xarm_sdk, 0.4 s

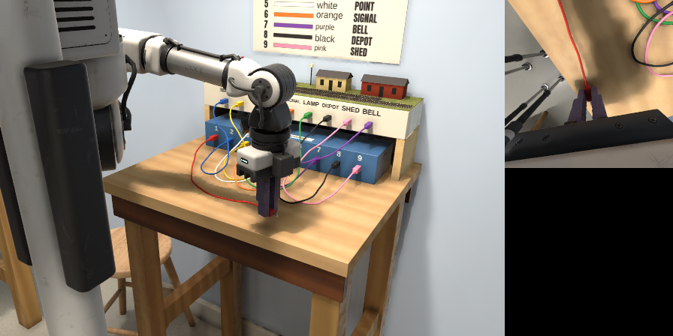R 546 -89 37, 0 1 -100, 96 -28 0, 11. Base. Camera -59 -447 407, 77 50 -38, 55 -84 1
arm.set_servo_cartesian([546.0, -89.4, 37.4, 179.9, -0.4, 74.0])
arm.set_gripper_position(84)
base.move(0.0, 0.0, 0.0)

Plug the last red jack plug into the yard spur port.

arm.set_servo_cartesian([567.4, -69.5, 94.9, 180.4, -0.3, 90.0])
arm.set_gripper_position(0)
base.move(-0.1, 0.0, 0.0)
